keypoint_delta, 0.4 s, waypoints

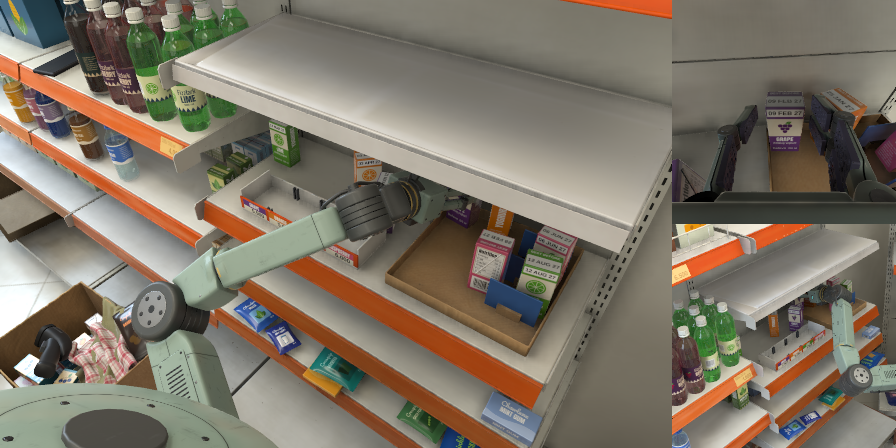R 194 540 708, 69 29 66, 69 0 -73, 62. Base. Camera 1417, -2 67 75, 100 4 0

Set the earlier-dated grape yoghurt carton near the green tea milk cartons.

R527519524499502500500501501 B500500500
